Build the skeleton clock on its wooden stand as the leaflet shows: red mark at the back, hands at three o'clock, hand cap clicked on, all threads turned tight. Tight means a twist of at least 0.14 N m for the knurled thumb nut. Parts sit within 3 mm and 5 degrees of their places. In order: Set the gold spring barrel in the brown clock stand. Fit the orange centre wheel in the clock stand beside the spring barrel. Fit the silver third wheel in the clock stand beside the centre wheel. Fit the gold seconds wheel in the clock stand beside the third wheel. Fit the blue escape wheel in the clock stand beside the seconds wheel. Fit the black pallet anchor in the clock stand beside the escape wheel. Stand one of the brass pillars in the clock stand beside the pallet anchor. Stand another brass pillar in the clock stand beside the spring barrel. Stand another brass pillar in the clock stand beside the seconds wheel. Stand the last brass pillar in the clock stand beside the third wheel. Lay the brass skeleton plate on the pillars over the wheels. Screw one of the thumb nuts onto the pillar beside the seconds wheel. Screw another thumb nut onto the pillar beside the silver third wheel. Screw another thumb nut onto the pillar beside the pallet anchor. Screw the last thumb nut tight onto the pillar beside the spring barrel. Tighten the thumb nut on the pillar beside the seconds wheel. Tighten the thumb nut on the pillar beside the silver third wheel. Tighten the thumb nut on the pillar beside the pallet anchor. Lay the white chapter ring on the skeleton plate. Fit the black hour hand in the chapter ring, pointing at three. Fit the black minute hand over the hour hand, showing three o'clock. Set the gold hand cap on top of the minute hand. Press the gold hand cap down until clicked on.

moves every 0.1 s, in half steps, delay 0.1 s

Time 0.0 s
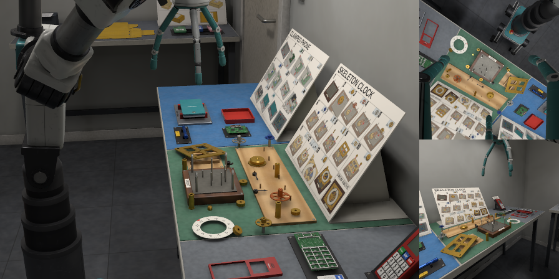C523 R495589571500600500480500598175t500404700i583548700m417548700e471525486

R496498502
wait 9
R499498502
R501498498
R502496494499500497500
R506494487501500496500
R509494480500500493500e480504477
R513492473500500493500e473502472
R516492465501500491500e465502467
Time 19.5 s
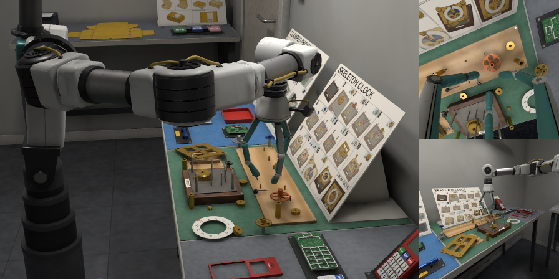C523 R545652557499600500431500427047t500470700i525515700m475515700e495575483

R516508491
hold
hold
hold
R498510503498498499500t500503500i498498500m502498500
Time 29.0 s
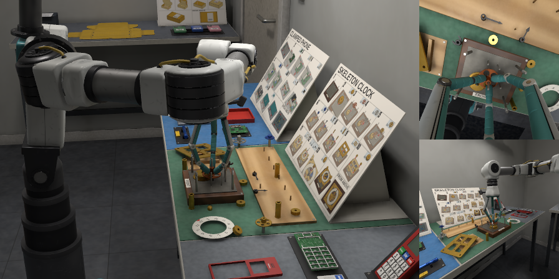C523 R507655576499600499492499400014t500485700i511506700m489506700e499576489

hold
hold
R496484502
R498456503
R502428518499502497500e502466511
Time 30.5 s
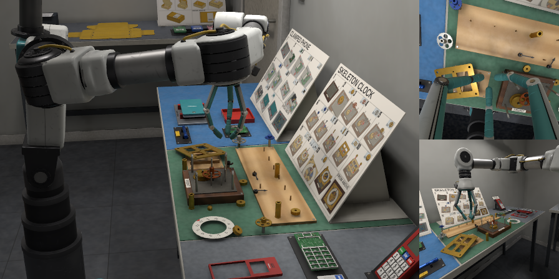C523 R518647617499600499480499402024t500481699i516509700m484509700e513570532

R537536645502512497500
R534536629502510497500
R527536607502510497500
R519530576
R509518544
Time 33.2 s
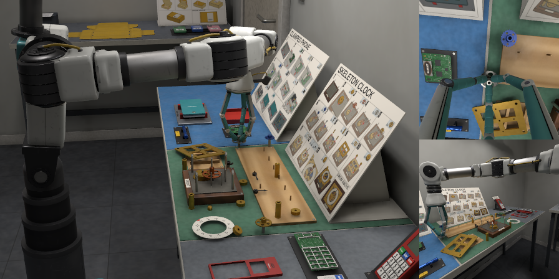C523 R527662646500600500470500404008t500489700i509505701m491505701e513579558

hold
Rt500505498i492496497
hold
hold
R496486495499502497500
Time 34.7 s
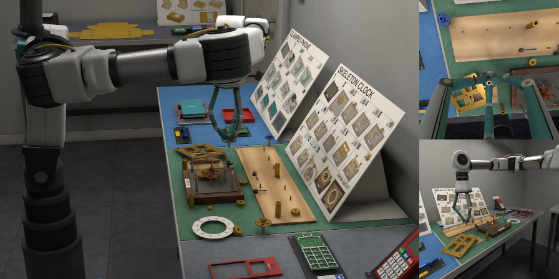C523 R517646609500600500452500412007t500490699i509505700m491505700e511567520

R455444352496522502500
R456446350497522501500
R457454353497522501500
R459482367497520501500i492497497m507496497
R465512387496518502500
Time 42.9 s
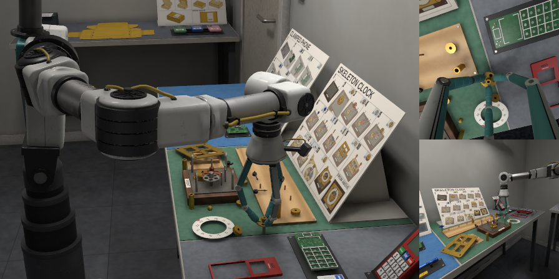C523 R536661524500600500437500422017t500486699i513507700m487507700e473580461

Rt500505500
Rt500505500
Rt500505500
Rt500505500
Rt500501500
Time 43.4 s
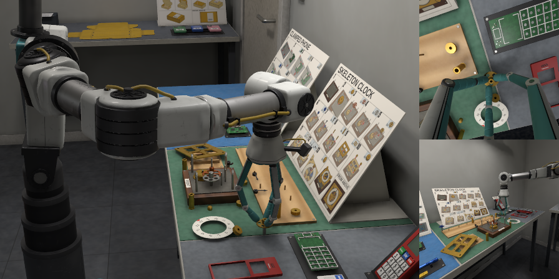C523 R536661524500600500437500422014t500493700i515508699m486508700e473580461

Rt500503498i495497498m506497498
Rt500504498i492496498m508496498
Rt500503499i494497499m505497499
Ri497498499
Rm503499499
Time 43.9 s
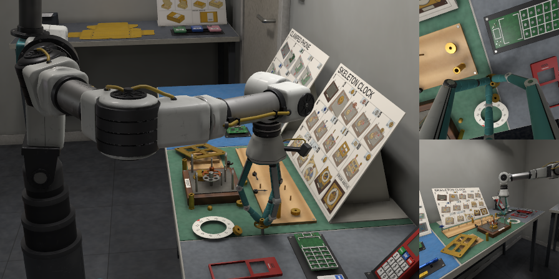C523 R536661524500600500437500422006t500497698i511506699m490505699e473580461

hold
Ri497499499
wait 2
Ri499500500m501500500
Rt500499500i500499500m501500500
Ri501500500m499501500
Rt500498500i501501500m498501500
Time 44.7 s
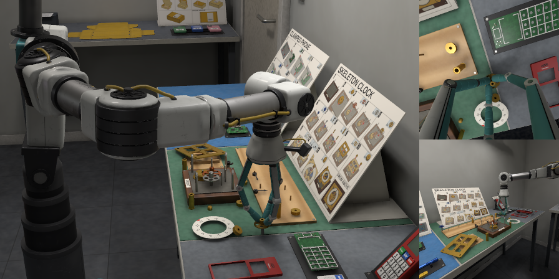C523 R536661524500600500437500422007t500496699i512506699m490505699e473580461

Rt500498500i502502500
Rt500497500i503502500m497502500
Rt500489500i506504500m494504500
Rt500489501i504503501m496503501
Rt500491501i501501501
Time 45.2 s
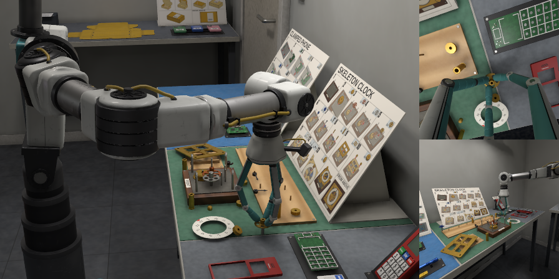C523 R536661524500600500437500422020t500488699i517509699m485508699e473580461

hold
Ri498499500
hold
hold
hold
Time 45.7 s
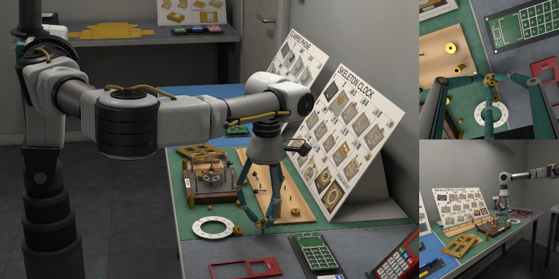C523 R536661524500600500437500422024t500482700i517509700m484509700e473580461

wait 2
R497492501
R496484502
R496474502
R496466502
R496470502
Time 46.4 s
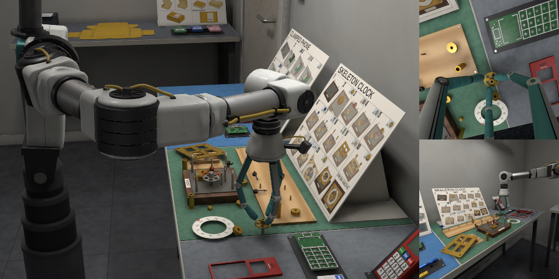C523 R536658524500600500437500422024t500482700i516509700m484509700e473579461

R497478501
hold
hold
hold
hold
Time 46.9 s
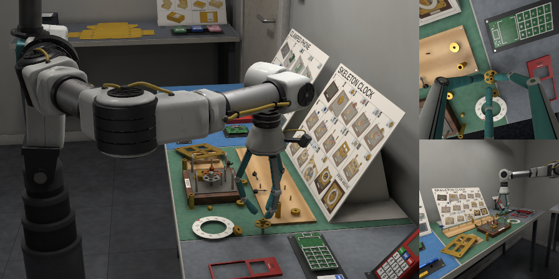C523 R535656524500600500437500422024t500482700i516509700m484509700e473579461

R501498503
R503498502500502500500
hold
hold
hold
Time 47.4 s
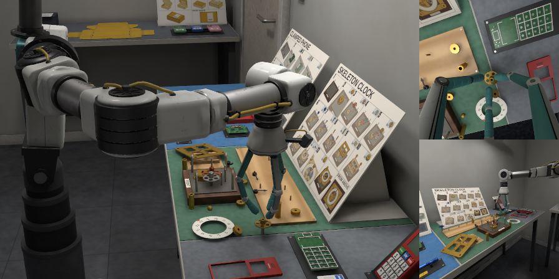C523 R536656524500600500436500423024t500482700i516509700m484509700e473579461

hold
R495508497500502500500
R491518492500504500500
R491526492
R492526494
R494518498
hold
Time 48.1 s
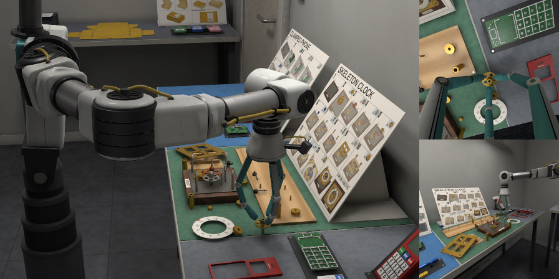C523 R535660523500600500435500424024t500482700i516509700m484509700e472580460

hold
hold
hold
Rt500503500i497499500m503498500
R501498503t500505500i495497500m505497500
Rt500505500m505497500
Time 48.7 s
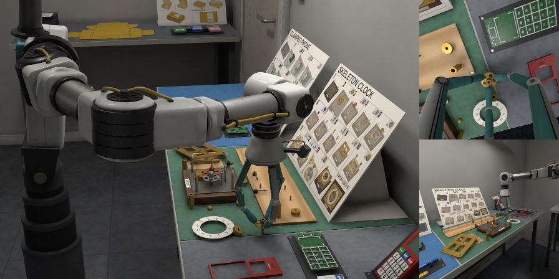C523 R535661523500600500435500424021t500484700i515509700m485509700e472580460

Rt500505500i499500500m501500500
R498498503t500502500i497498499m504498499
Rt500505498i492495497m509495497
Rt500503498i494496498m508495497
Rt500504499i495497499
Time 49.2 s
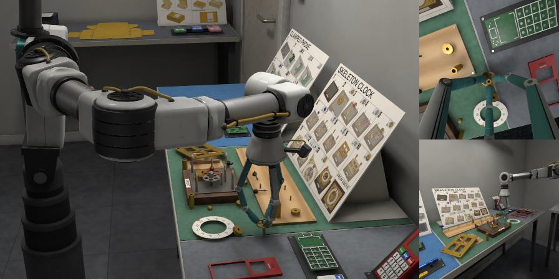C523 R535661523500600500435500424009t500489699i510506699m491506699e472580460

Rm502498499
hold
hold
R494486508500496500500
R489474519500488500500
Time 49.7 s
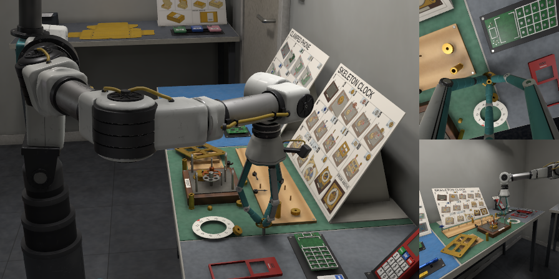C523 R535661523500600500435500424008t500489699i509505699m492505698e472580460

R476462547500470500500
R460454577499450502500
R446448609499430502500e543478533
R437444629499416502500i497496498e555468547
R430440641499408502500
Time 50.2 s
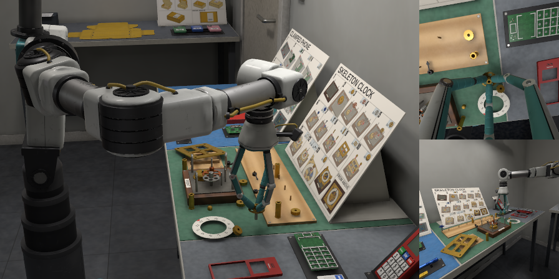C523 R530654535500600500458500409008t500489699i509506699m492505698e478577465

R426440646499404502500
R428444640499408502500
R433454628499416502500
R446472606502434501500
R458490580502452501500
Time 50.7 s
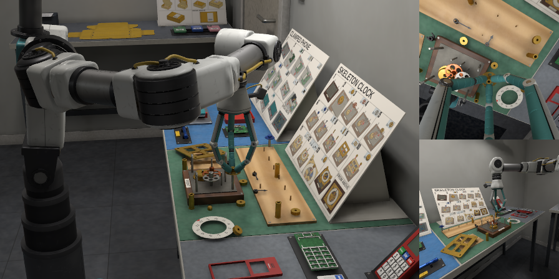C523 R517644561500600498517498401008t500489699i510505699m492505698e492571479

R472500549502470501500
Re508496513
hold
hold
hold
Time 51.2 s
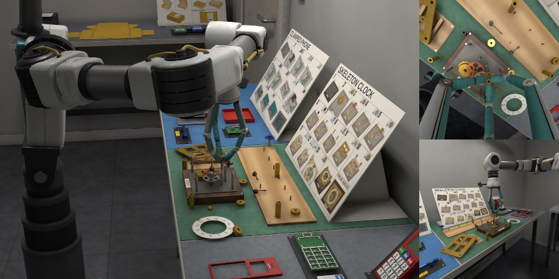C523 R513644569499600499534499406008t500489699i510505699m492505698e495570484

R499498502
Rm502499500
hold
hold
R496500502
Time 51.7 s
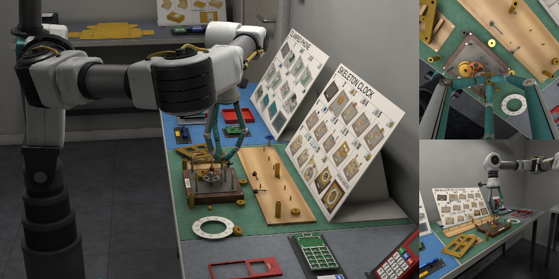C523 R513644569499600499534499406008t500489699i510505699m491505699e495570483

R496502502502502501500
R496506502
R499506502
R499506502500500500500
R499504502
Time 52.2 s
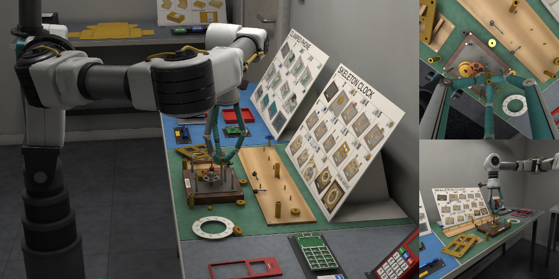C523 R513645569499600500533500406008t500489699i510505699m491505699e495571483

hold
R496504502
R496508502
R497512501
R499512502
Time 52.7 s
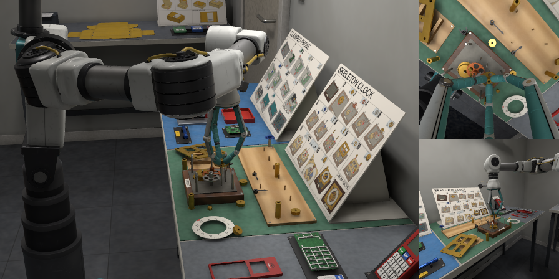C523 R512647569499600499533500406008t500489699i510505699m492505699e495571483

R499512502
R499512502
R496514502
R497514501
R497514501
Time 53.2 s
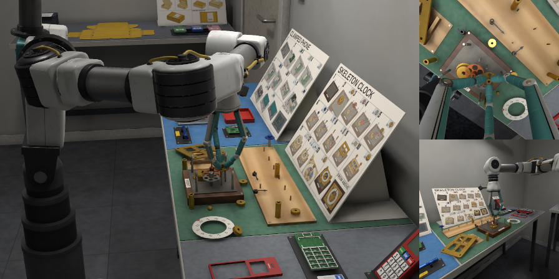C523 R512649569499600499533500406008t500489699i510505699m492505699e495573483

R497512501
R499512502
R498512503
R498514503
R496514502
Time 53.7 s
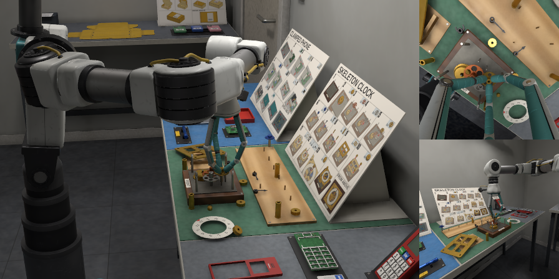C523 R513652569499600499533500406008t500489699i510505699m492505699e495574483

R497512501
R497508501
hold
hold
hold
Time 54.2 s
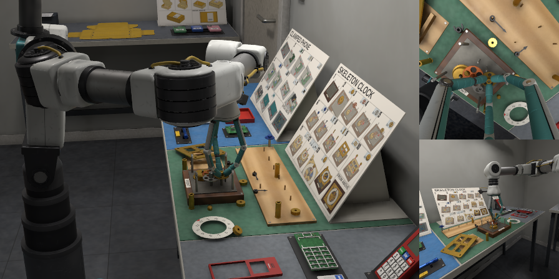C523 R512654569499600499533500406008t500489699i510505699m492505699e495575483

hold
Rt500502499i499498499m501499499
Rt500501500i500500501m500500501
Rt500499500i501500500m499501500
Rt500498500i501501500m498501500
Rt500497500i502501500
Rt500497500i503501500m497502500
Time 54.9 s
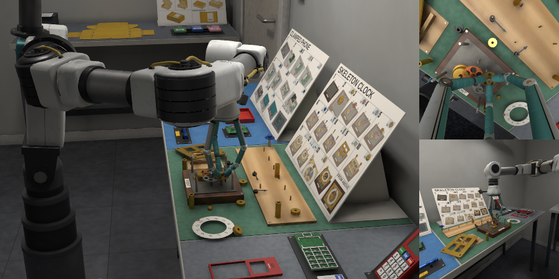C523 R512654569499600499533500406012t500487699i511506699m490506699e495575483

Rt500492500i507505500m492504500
Rt500489500i510506500m489506500
Ri508505500
hold
Ri501501500
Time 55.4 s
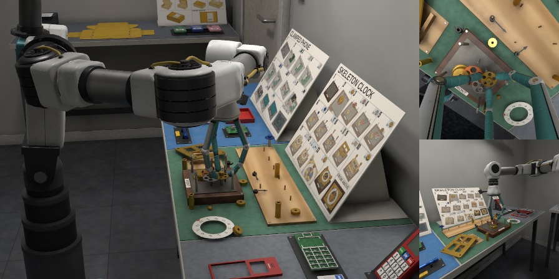C523 R512654569499600499533500406036t500475700i521512699m479512699e495575483

hold
R502486508
R507466522500504500500
R521452548500510500500
R538454583500522500500e543474572
R552468612499532497500e556474603
